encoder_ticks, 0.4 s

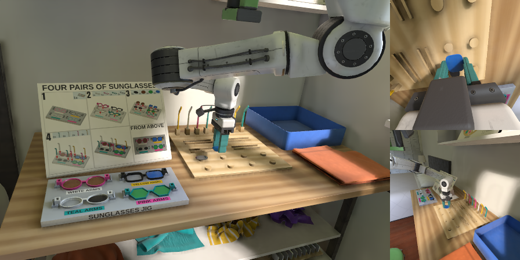R joints -67 77 109 104 -73 -76 43, 723 88 70, 0 0 -100, -99 -11 0, 39. Torso joints 460. Base. Camera -172 419 508, 90 -23 -37, -21 -97 9
1286,2927,3284,3227,1220,1189,2536,39,460,0,0,2048

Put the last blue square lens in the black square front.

1116,2969,3323,3273,1205,1224,2657,34,461,0,0,2048
